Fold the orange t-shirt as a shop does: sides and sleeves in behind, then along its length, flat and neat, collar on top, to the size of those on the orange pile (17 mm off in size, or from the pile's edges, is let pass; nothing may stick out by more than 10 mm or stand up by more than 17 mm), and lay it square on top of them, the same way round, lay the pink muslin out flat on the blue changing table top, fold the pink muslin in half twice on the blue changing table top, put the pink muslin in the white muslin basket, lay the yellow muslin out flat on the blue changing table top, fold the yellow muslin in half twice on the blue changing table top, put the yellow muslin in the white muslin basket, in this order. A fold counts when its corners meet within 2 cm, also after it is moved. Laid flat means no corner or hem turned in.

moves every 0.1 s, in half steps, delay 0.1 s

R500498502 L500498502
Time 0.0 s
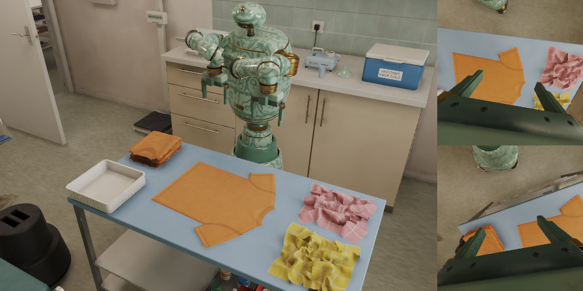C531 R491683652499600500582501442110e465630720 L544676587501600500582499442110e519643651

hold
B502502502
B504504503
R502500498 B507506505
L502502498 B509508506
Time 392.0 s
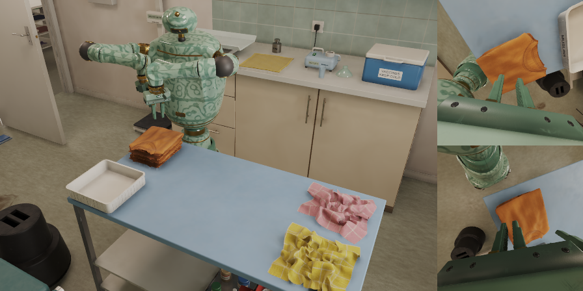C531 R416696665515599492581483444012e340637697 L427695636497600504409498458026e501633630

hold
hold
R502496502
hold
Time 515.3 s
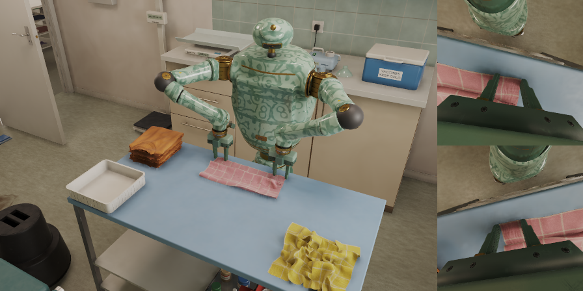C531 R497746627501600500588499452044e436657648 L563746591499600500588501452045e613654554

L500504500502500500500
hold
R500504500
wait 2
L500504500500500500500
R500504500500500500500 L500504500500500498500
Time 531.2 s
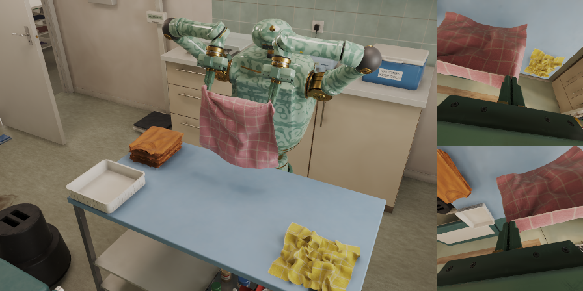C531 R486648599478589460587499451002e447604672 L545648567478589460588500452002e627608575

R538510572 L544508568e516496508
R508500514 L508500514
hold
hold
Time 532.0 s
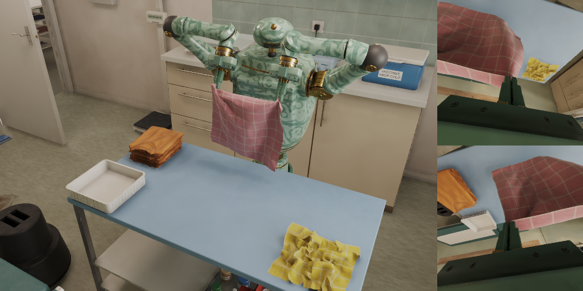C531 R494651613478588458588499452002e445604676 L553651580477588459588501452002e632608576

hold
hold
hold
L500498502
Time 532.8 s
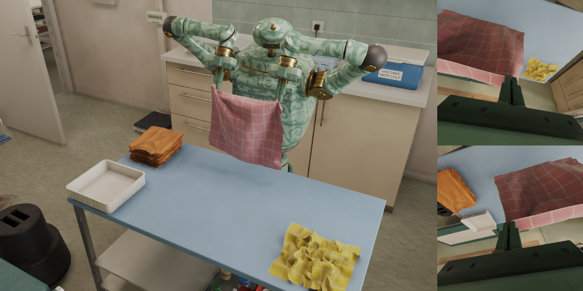C531 R494651613478588459588499452002e446604676 L553651580477588459588501452002e632608576

hold
hold
hold
hold
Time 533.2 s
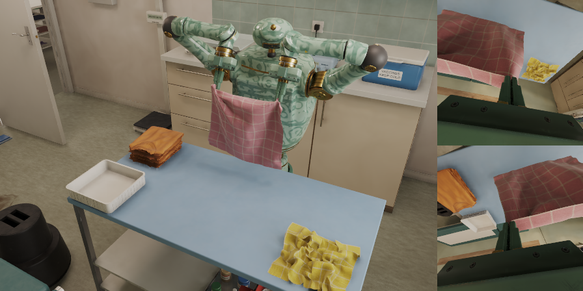C531 R493651612478588459588499452002e446604676 L553651580477588459588501452002e632608576

hold
hold
hold
hold
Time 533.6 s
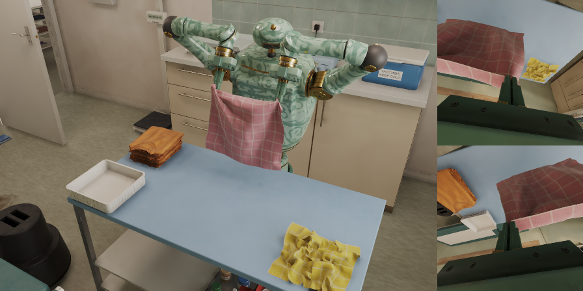C531 R493651612478588459588499452002e446604676 L553651580477588459588501452002e632608576

hold
hold
hold
hold
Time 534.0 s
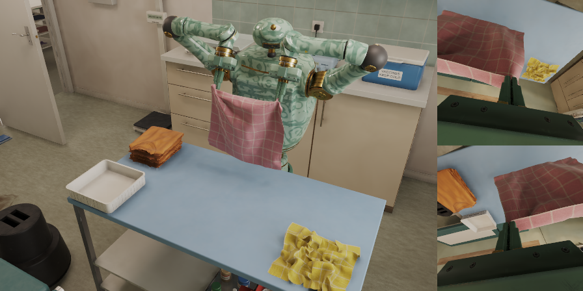C531 R493651612478588459588499452002e446604676 L553651580477588459588501452002e632608576

hold
hold
R500504500504500498500 L500502500504500496500
R500508500510500496500 L500508500510500494500
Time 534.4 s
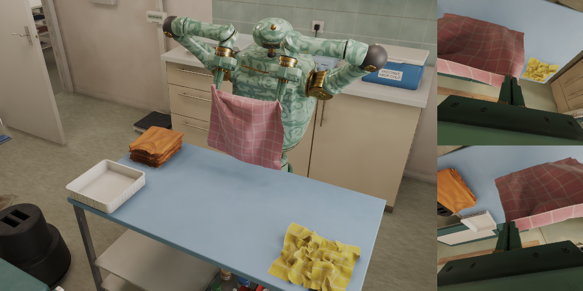C531 R494651612478588459588499452002e446604676 L553651580477588459588500452002e632608576

R498512498514500494500 L498512498514500492500
R498514498516500492500 L498514496514500492500
R498516498518500490500 L498516496516500490500
R498516498518500490500 L498516498518500490500
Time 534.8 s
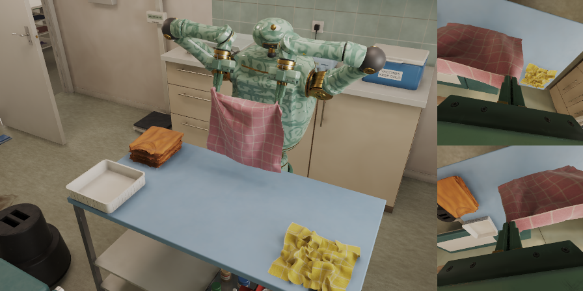C531 R493654612483593469588500452002e445605674 L553654580483593468588500452002e630609575

R498516498516500490500 L498516496518500490500
R500516498516500492500 L500516496516500490500
R500512498514498492500 L500512498514500492500
R500508498512500494500 L500510500510500494500
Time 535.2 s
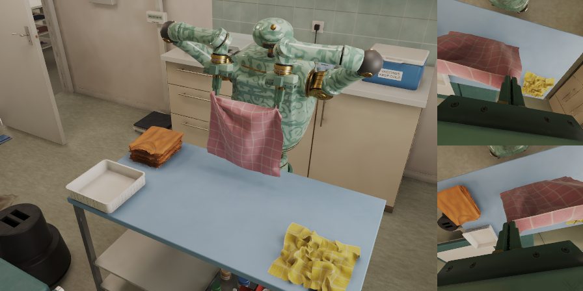C531 R493658611489598481588500452002e444608670 L552657579490598481588499452002e628611572

R500506500 L500506500506500496500
R500502502
hold
hold
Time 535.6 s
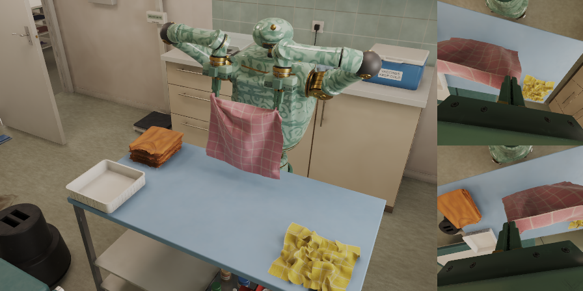C531 R493659611491598485588500452002e444609668 L552659579492599485588499452002e626612571

hold
hold
R500500500 L500500500
R498500498 L500500498
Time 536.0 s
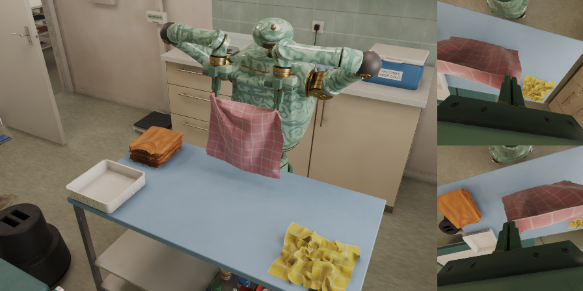C531 R493659611491598485588500452002e444609668 L552659579492599485588499452002e626612571

hold
hold
hold
hold
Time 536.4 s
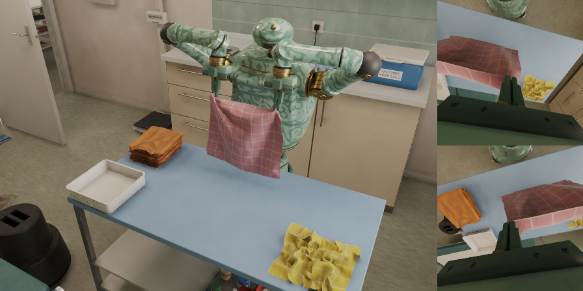C531 R492659611491598485588500452002e444609668 L552659578492599485588499452002e626612571

hold
hold
hold
R500510498 L498510498
R498522496500498498500 L498520496
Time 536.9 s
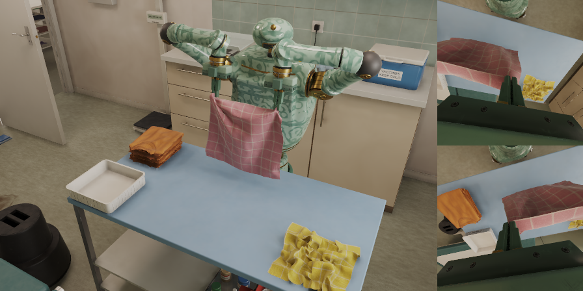C531 R492659611491598484588500452002e444609668 L552659578492598485588499452002e626612571

R496528492 L496528492500500502500
R494530488 L494530490
R494532486 L492532488
R492534486 L490532484
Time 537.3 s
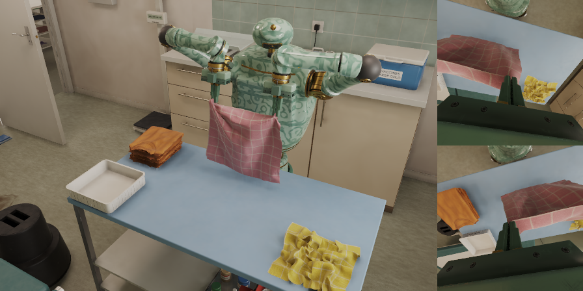C531 R491665609492599485588500453002e442612666 L551665576491598485588500452002e626615569

R488534480 L488534480500498500500
R486534476 L488536476
R484536472 L486536472
R484536470 L484536470
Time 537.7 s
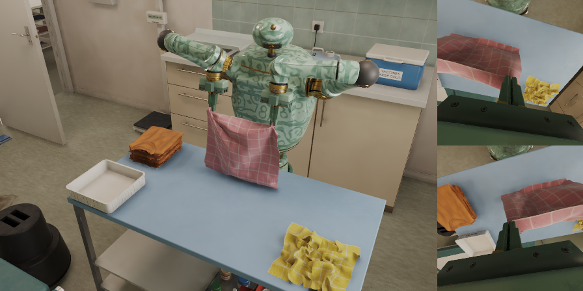C531 R488674603492599485588500453002e440616662 L548674571492598485588500453002e623619565

R484538468 L482538470
R482540468 L482540468
R482540468 L482540466
R482538466 L482538464
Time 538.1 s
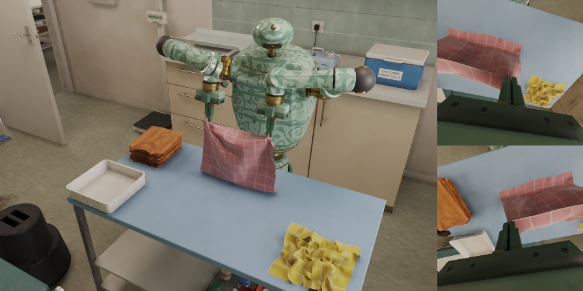C531 R485682597492599485588500453002e440620659 L544681565492598485588500453002e621623563

R480538464 L480540466
R480540464 L480540466
R480540464 L480540464
R480540466 L480538464
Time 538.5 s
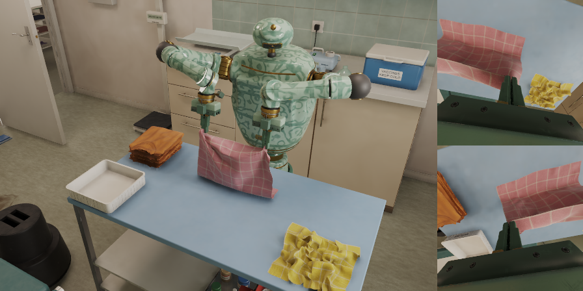C531 R481690589492599485588500453002e440625654 L540690557492599485588500453002e617627560

R480538466 L482538466
R482538466 L482538466
R482536466 L482536466
R482534468 L482534468
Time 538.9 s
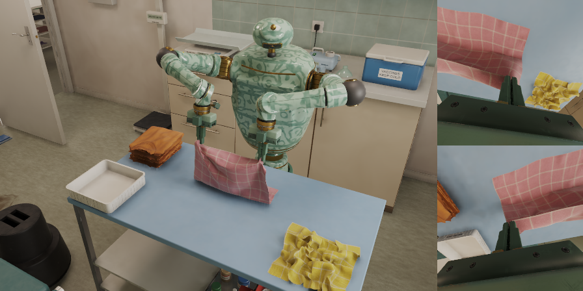C531 R477699582492599485588500453002e440630649 L536699549492599485588500452002e613632558

R484532470 L484532470
R486532472 L484532472
R486530474 L486530474
R486528476 L486526474500500502500
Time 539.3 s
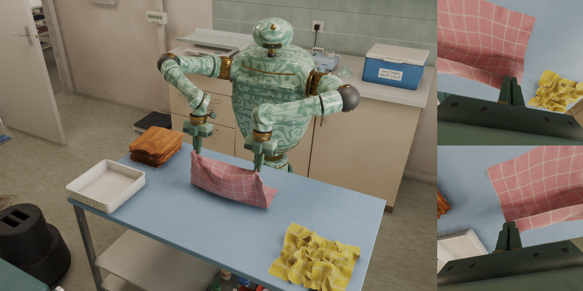C531 R473706575492599485588500453002e441635645 L532706543492599485588500452002e608637556

R488524478 L486524478
R488522480 L488522480
R490520482 L490520480
R492518484 L492516484
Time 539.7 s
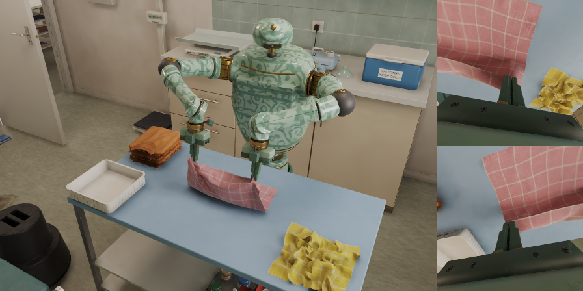C531 R471711570492599485588500453002e443639642 L530711538491599485588501452002e605641556

R496508490 L496510492
R498502498
hold
L500498502
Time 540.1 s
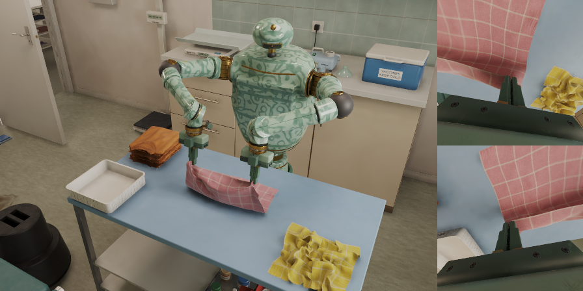C531 R470713568492598485588500453002e443641640 L529713536491598485588501452002e603642555

hold
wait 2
R506498508502502500500 L506498510
R510498516 L510498518
R514500524502500500500 L512500524502500498500
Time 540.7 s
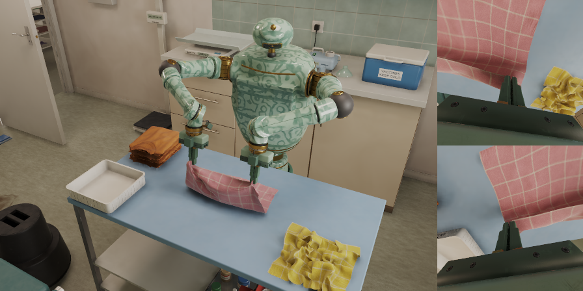C531 R470713569492599485588500452002e443641640 L529713537491598485588501452002e604642555

R514502526 L514502528
R514504526502500498500 L516504530502500498500
R516504528 L518506530502500498500
R518506530504500498500 L518506532
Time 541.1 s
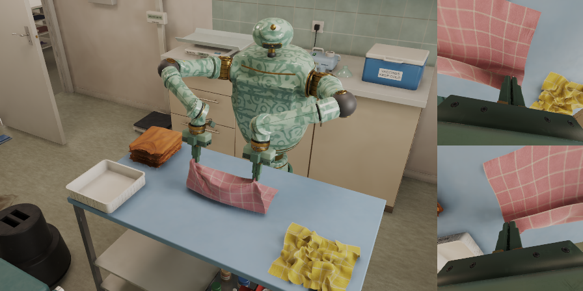C531 R473714574493599486588500452002e442640642 L532714542492599486588500452002e606642555

R518508532 L518508534502500498500
R518510532504502498500 L518510534504500498500
R518514532504502498500 L518512536504500498500
R518520532504500498500 L518518536504500498500
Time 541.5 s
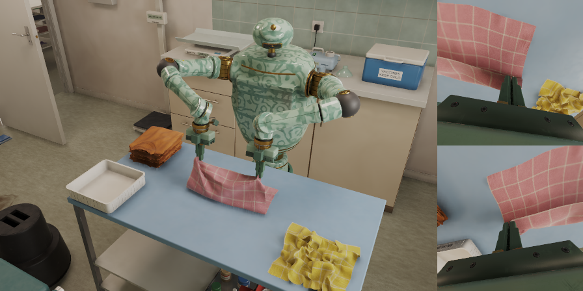C531 R476716580494599488588500452002e440640644 L536716549493599487588500452002e609642555

R518524532504498498500 L520524536504500498500
R518528530504500498500 L518526534504500498500
R518530530504500498500 L518528534504500498500
R516530528504500498500 L516530532504500498500
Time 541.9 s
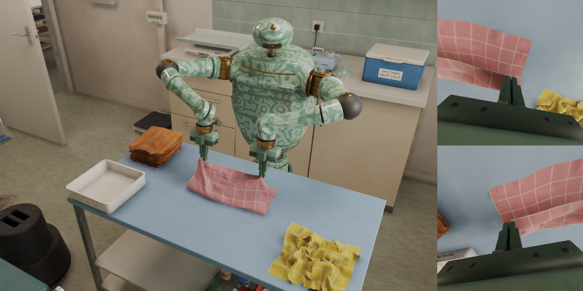C531 R480721587495599491588500452002e439643645 L539720556495599490588500452002e611644555

R514532528504500498500 L516532532504500498500
R514532524504500498500 L516532528504500496500
R512530522504500498500 L514534526504500496500
R512532520504500498500 L512534524506502498500
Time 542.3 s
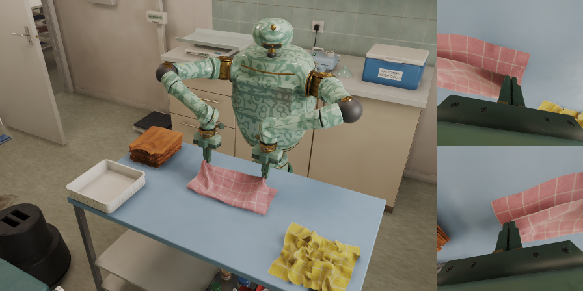C531 R483728592496600494588500452002e439646645 L543727563497600493588500453002e611648555

R510532518504500498500 L510532522
R510530518504500498500 L510530518504500498500
R508528514504500498500 L508530516504500498500
R508526512504500498500 L506528514504500498500
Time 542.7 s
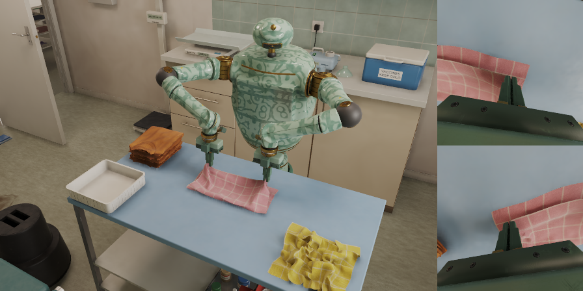C531 R485735596498600497588500452002e439650644 L545734567498600496588500452002e611652554

R506524510504500498500 L506524512504500498500
R504520508502500498500 L506522508
R504518508502500498500 L504518506502500498500
L502512506
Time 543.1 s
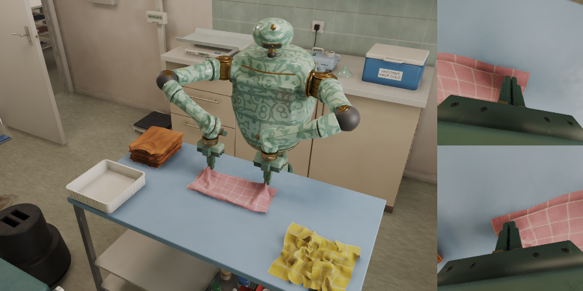C531 R487741598500600500588500452002e439655643 L546741570500600499588500452002e610656554

R502502502
hold
hold
L500498500
R500500500
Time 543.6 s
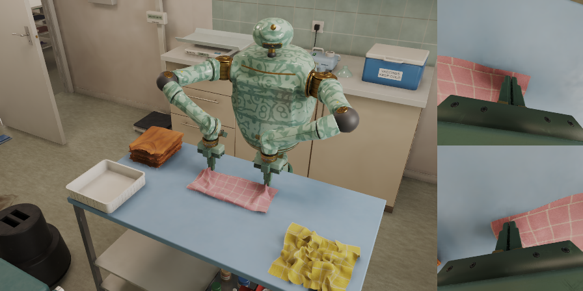C531 R487741599500600500588500452002e439655643 L546742570500600500588500452002e610656554

hold
R502506504 L504504502
R504510506 L508510506
R506514506 L508512506502498500500
R506512506 L506510506
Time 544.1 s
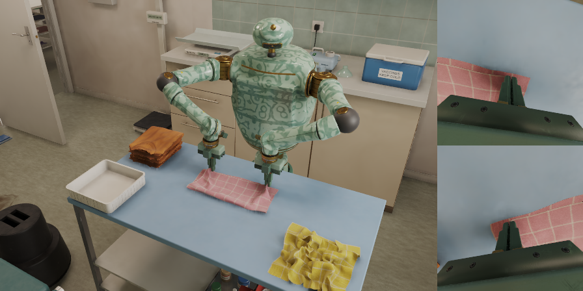C531 R488743599500600500588500452002e439656643 L547743571500600500588500452002e610657554

R502508504 L504508504500500500500
R500504502500500500514 L502504502500500500514
R494502504 L506502498500500500500
R490500508500500500517 L512500494500500500527
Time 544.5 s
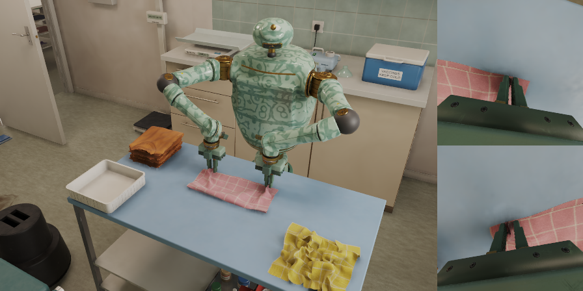C531 R488745600500600500588500452016e439657643 L548745571500600501588500453017e611658554

R486498510 L516498492
R482498510500500500518 L518498492500500500518
R482500510 L518500492
R482500512500500500508 L518500490500500500508
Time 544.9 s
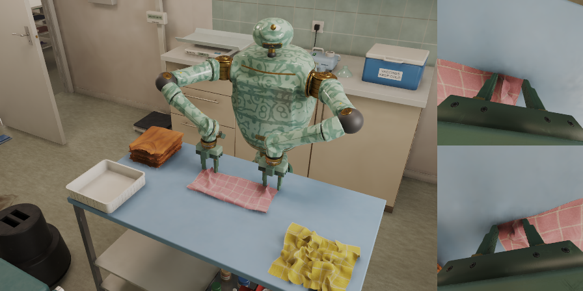C531 R485745602500600500588500452052e437657645 L551745569500600501588500452053e614658554

R486500510 L516500492
R490498506 L510498496
L506498498
hold
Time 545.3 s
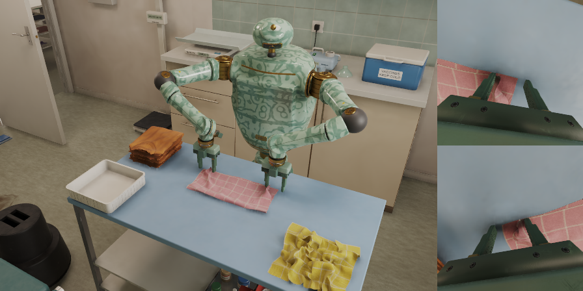C531 R482745603500600500588500452060e435656648 L554745568500600501588500452061e618657555

hold
hold
R508496496500500500496 L490496504498502500496
R516490492 L480492508
R522490488500500500494 L470490510498500500494
